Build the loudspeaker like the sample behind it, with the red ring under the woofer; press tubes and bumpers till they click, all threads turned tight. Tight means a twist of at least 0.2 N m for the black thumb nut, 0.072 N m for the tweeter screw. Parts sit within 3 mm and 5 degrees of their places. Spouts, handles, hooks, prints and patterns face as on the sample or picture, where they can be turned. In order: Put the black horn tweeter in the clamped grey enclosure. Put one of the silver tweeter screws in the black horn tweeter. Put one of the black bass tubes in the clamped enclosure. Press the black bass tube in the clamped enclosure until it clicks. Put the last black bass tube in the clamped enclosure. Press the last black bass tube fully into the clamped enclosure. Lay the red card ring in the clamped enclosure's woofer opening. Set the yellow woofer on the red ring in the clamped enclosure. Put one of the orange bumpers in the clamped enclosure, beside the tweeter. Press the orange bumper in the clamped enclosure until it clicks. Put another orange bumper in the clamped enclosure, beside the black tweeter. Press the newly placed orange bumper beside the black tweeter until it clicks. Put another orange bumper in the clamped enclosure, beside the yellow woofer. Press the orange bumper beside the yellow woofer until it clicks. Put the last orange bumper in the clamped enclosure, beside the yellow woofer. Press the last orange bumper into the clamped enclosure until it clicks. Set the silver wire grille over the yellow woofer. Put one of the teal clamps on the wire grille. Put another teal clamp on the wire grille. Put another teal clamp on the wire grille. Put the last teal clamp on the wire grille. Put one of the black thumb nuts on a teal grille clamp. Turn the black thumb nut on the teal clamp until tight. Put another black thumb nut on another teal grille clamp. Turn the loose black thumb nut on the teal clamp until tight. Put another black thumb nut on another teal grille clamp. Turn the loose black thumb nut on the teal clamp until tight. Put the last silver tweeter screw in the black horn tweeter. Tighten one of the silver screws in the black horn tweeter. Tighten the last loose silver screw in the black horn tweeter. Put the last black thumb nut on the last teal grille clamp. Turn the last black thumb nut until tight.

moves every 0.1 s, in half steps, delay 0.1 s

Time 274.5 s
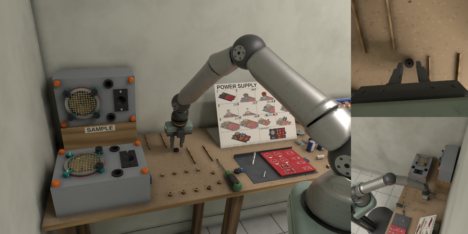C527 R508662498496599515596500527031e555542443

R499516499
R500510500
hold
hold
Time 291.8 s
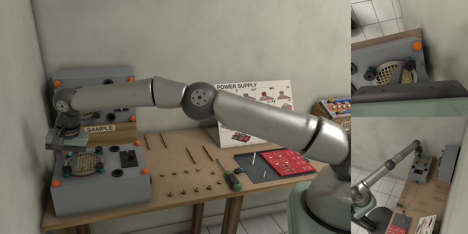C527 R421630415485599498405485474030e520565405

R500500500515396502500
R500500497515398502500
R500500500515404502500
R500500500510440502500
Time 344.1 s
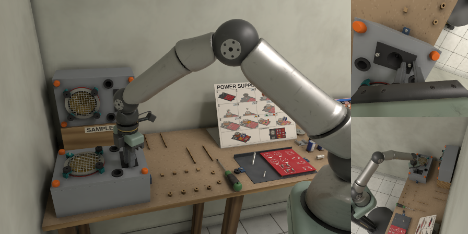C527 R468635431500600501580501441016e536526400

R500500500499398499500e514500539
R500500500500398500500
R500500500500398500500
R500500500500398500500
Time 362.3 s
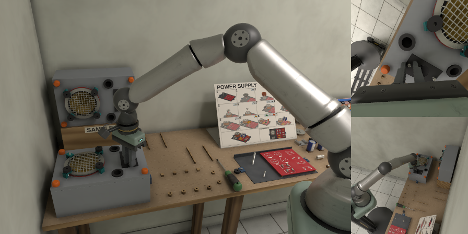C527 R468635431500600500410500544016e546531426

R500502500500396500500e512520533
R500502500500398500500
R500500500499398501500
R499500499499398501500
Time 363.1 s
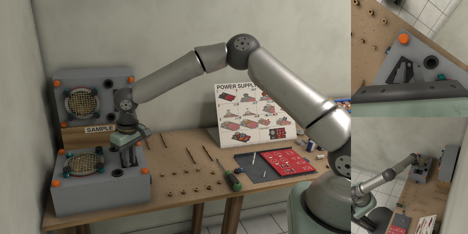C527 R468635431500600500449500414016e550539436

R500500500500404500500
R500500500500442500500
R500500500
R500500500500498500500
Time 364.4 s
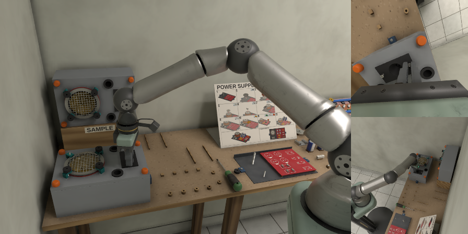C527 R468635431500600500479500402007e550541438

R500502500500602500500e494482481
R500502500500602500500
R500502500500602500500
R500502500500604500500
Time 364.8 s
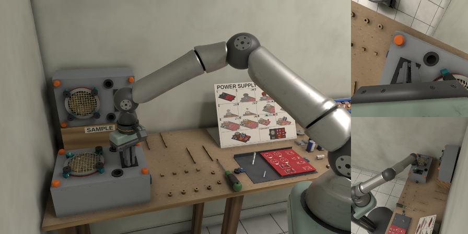C527 R468635431500600500416500446007e549536433

R500502500500604500500
R499502499501602499500
R499502499501602499500e490486474
R499502499500604500500
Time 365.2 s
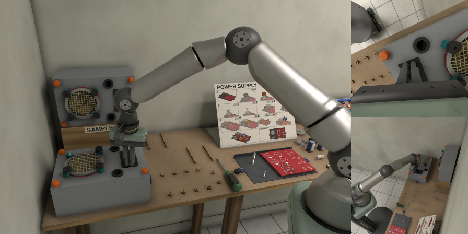C527 R468635431500600500403500523007e546532427

R499502499500604500500
R499502499500602500500
R499502499500602500500
R497502500500602500500
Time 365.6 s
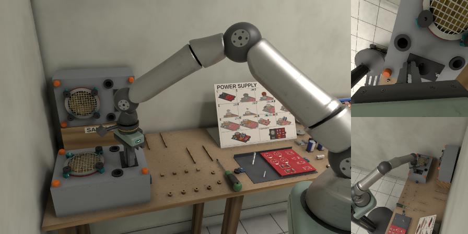C527 R468635431500600500449500586007e544529420

R497502500500602500500
R497502500501602501500
R497502500501604501500
R497502500500604500500e491496476
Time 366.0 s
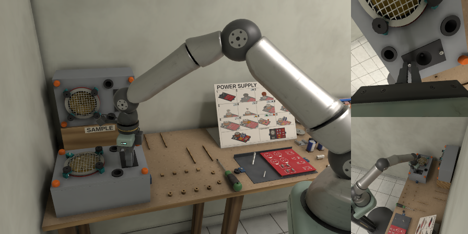C527 R468635431500600500516500599007e542527415

R497502500500602500500
R497502500500602500500
R497502500501602501500
R497502500501602501500
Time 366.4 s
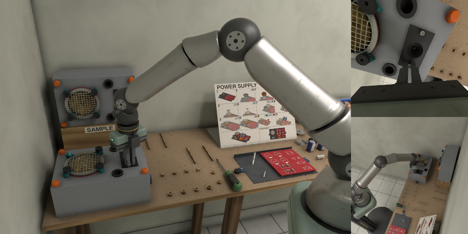C527 R468635430500600500587500548007e539526407

R499502501500604500500
R499502501500604500500
R499502501500602500500
R499502501501602499500
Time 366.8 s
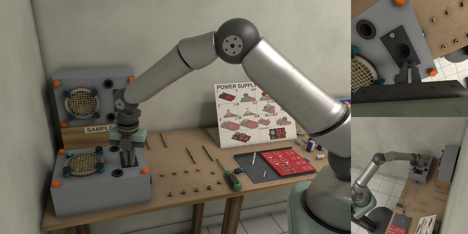C527 R468635430500600499596500471007e536526400

R499502501501602499500
R500502500501602499500
R500502500500602500500
R500502500501604501500e491506476
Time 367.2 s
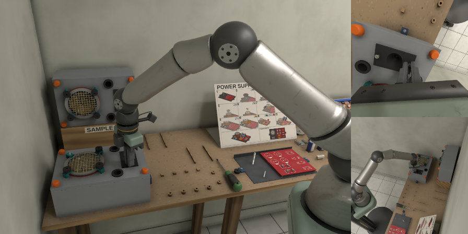C527 R468635430500600500546500411007e533527392

R500502500500604500500
R500502500500604500500
R500502500501596499510
R500502500501558499508e488512473
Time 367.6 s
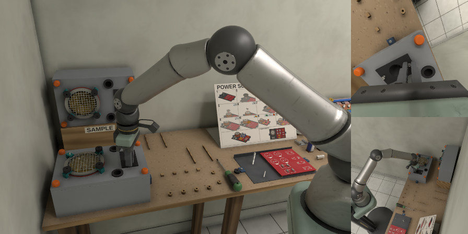C527 R468635431500600500469500405008e531529386

R500502500500520500500
hold
R500500500500492500500
R500500500500458500500
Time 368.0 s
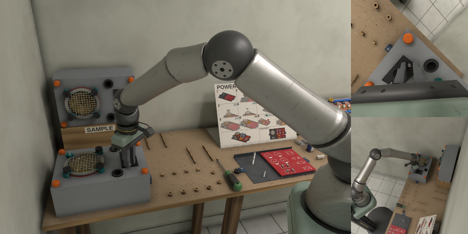C527 R468635431500600500454500411016e530530385

R500500500500422500500
R501500501500406500500
R500500500500402500500
R500500500500402500500
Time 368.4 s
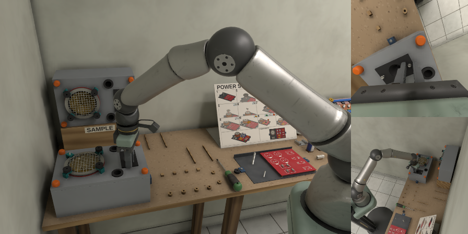C527 R468636431500600500511500401016e532528390

R500500500500404500500
R500500500500404500500
R500500500500410500500
R500500500500446500500
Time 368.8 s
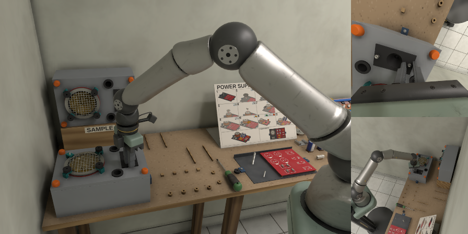C527 R468636431500600500576500435016e535526396

R500500500500482500500
hold
R500500500
hold
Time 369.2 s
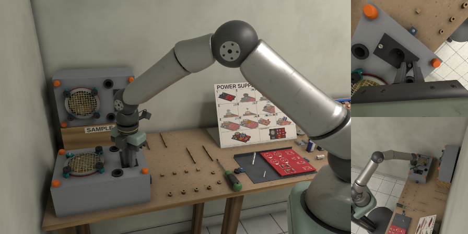C527 R468635431500600500585500448016e535526397

hold
R500498500500500500484
hold
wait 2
R500500500500508500500
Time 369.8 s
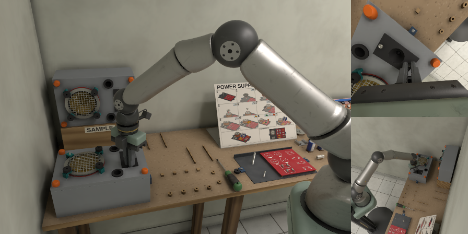C527 R468635431500600500585500448007e535526397

R500500500500546500500
R500500500500578500500
R500500500500556500500
hold
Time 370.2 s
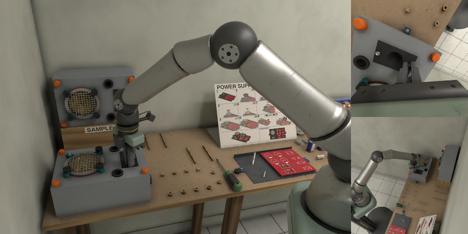C527 R468635431500600500561500421007e533527393

R500500500
hold
R500500500500502500510
R500500500500502500509
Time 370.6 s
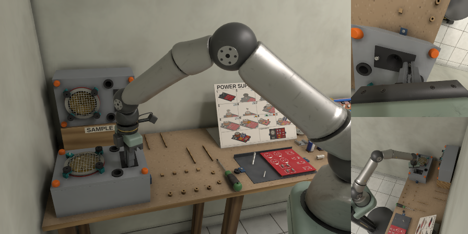C527 R468635431500600500558500419007e533527393

R500500500500500500500
hold
R500498500
R499488501500498500500
R498476507500496500500
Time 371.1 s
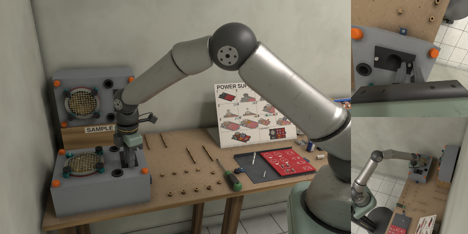C527 R468635431500600500558500419016e534527393

R493464528500492500500
R486460549500486500500
R481476564500484500500
R481496570500484500500
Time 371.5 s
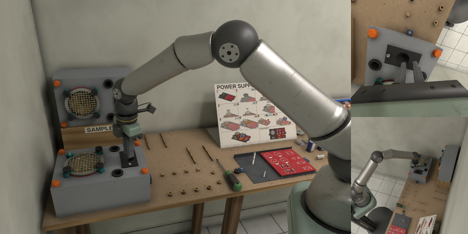C527 R465627438500600500564500424016e534528399

R485516557500486500500
R490528536500488500500
R495526515
R498518504500492500500
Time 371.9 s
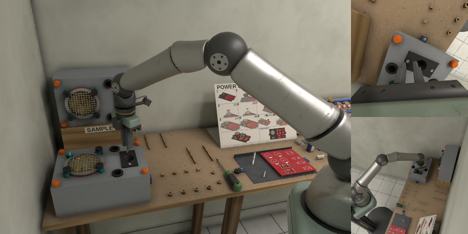C527 R463631449500600500572500430016e532535405

R499508499500456500500
R500504500500414500500
R501500501500398500500
R500500500500396500500
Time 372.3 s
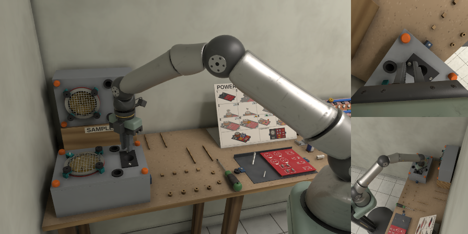C527 R462633449500600500591500459016e532535407

R500500500500396500500e516496532
R500500500500396500500
R500500500499396501500
R499500499500396500500
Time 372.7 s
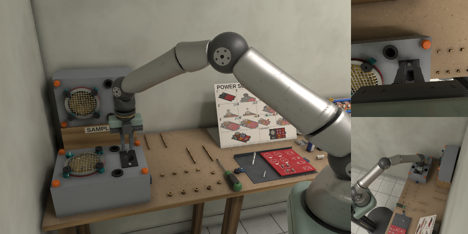C527 R462633449500600500593500537016e536535414

R500500500500396500500
R500500500500396500500
R501500501500396500500
R500500500499396499500
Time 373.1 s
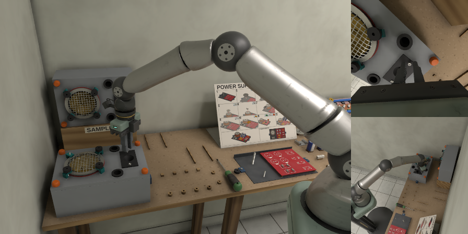C527 R462633449500600500537500593016e538535419

R500500500499396499500
R500500500500396500500
R500500500501396501500
R500500500500396500500
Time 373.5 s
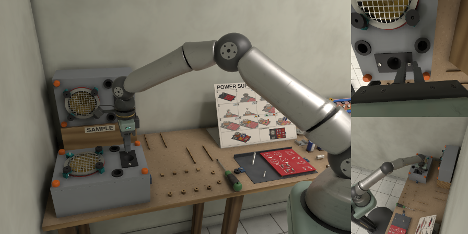C527 R462633449500600500458500591016e541537424

R500500500500396500500
R500502500500396500500
R500500500500396500500e512516527
R499500501500404500500
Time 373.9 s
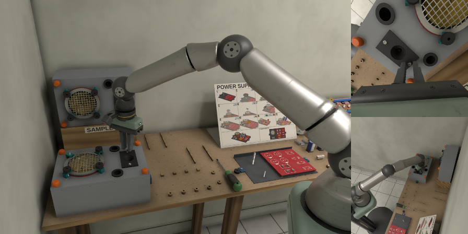C527 R462633449500600500403500523016e544540431

R500500500500442500500
R500500497500480500500
hold
hold
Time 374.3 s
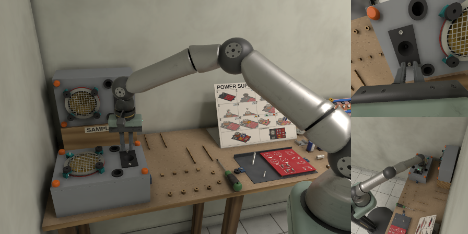C527 R462633449500600500401500486016e545541432

R499506501
R500510500
R500508500
hold
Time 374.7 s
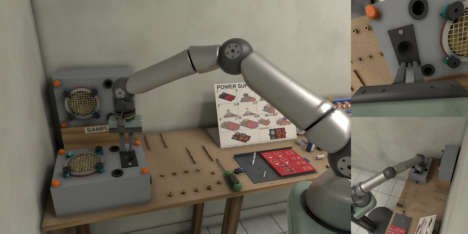C527 R462634449500600500401500487016e544541433

hold
R501500501500500500484
hold
R500500500
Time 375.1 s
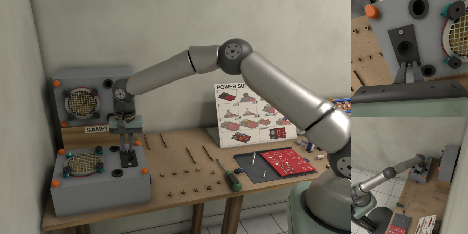C527 R462634449500600500401500487007e544541433

hold
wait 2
R500500500500546500500
R500500500500592500500
R500500500500606500500
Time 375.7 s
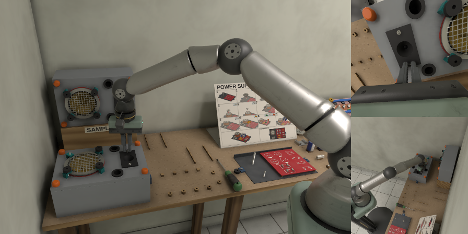C527 R462634449500600500401500512007e543540430

R500502500500608500500
R500502500500608500500
R500502500500606500500
R500502500500606500500
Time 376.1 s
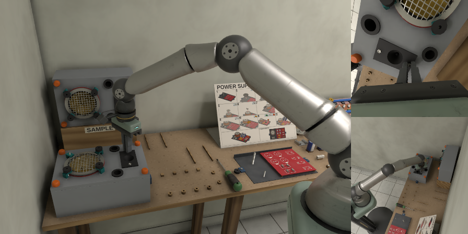C527 R462634449500600500442500581007e541537425

R500502500501606499500
R500502500501606499500e489496480
R500502500500608500500
R500502500500608500500
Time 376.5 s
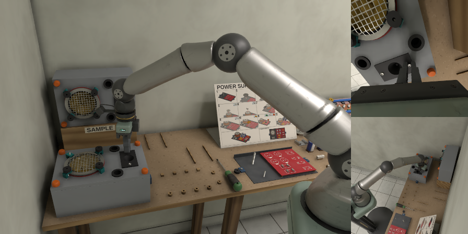C527 R462634449500600500510500600007e539536421

R500502500500606500500
R500502500500606500500
R500502500500608500500
R500502500500608500500
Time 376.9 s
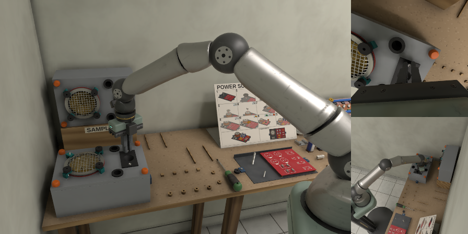C527 R462634449500600500586500551007e535535414

R501502501500606500500
R501502501500606500500
R501502501500606500500
R501502501501606499500
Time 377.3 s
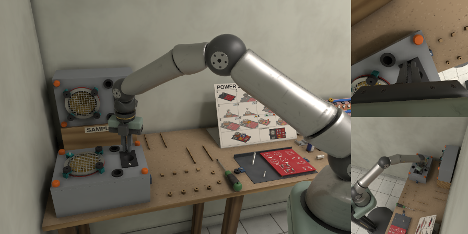C527 R462634449500600500596500471007e532536408

R501502501501606499500
R501502501500608500500
R501502501500608500500
R501502501501606499500
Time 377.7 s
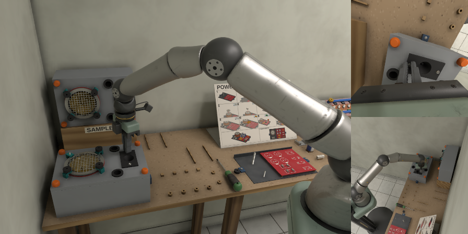C527 R462634449500600500552500415007e530537404

R501502501501606499500
R501502501500606500500
R501502501500600500510
R501502501501562499509
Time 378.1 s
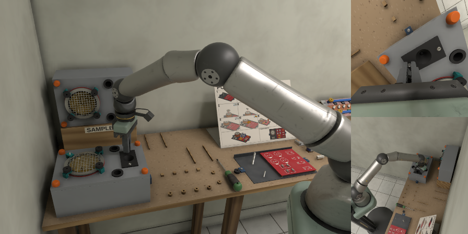C527 R462635449499600500464500407008e526539397

hold
R499500499500502500500
R499500499500492500500
R500500500500454500500
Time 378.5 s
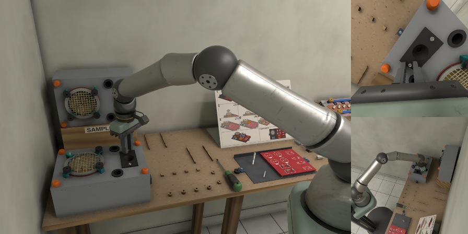C527 R462635449500600500448500415016e526540396

R500498500500412500500
R501498501500396500500
R500498500500394500500e516488532
R500500500499394499500
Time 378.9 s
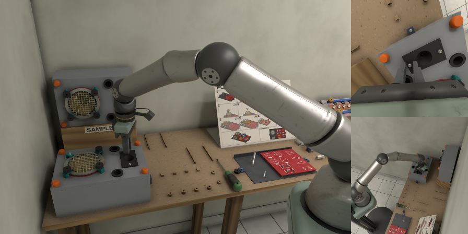C527 R462635449500600500511500401016e529537402

R500500500499394499500
R499500499500394500500
R500498500500394500500
R500500500500394500500
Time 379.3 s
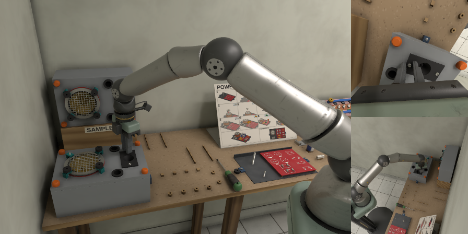C527 R462635449500600500580500440016e532536407

R500500500499394501500
R500500500500394500500
R501500501500394500500
R500502500499392499500
